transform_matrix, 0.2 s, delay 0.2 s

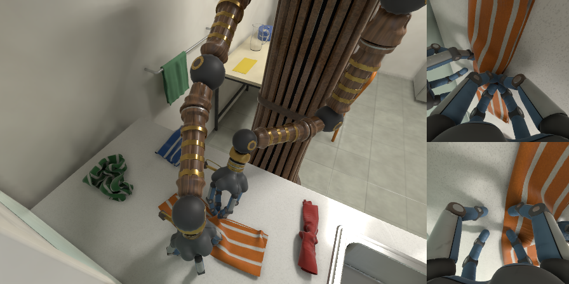R 802 77 929, 0 0 -100, -80 60 0, 67, tips 0 -43 179, 44 0 179, 0 43 179, -43 0 179. L 660 64 943, 58 8 -81, -47 -78 -41, 3, tips 0 9 179, 12 1 178, -2 -14 177, -10 -3 179. Camera 936 250 1701, -53 -40 -75, -61 79 0
right matrix: -0.603 -0.798 -0.002 0.802 -0.798 0.603 0.003 0.077 -0.001 0.004 -1.000 0.929; gripper: 0.067; thumb: 0.000 -0.043 0.179; index: 0.044 0.000 0.179; middle: 0.000 0.043 0.179; ring: -0.043 0.000 0.179
left matrix: 0.661 -0.474 0.581 0.660 -0.625 -0.777 0.078 0.064 0.414 -0.415 -0.810 0.943; gripper: 0.003; thumb: 0.000 0.009 0.179; index: 0.012 0.001 0.178; middle: -0.002 -0.014 0.177; ring: -0.010 -0.003 0.179

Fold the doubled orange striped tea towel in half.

right matrix: -0.603 -0.798 -0.002 0.797 -0.798 0.603 0.004 0.077 -0.002 0.003 -1.000 0.929; gripper: 0.052; thumb: 0.000 -0.036 0.179; index: 0.037 0.000 0.179; middle: 0.000 0.035 0.179; ring: -0.033 0.000 0.179
left matrix: 0.661 -0.474 0.582 0.660 -0.625 -0.777 0.078 0.064 0.415 -0.415 -0.810 0.943; gripper: 0.000; thumb: 0.000 -0.007 0.169; index: -0.008 0.000 0.165; middle: 0.001 0.006 0.165; ring: 0.012 0.000 0.164
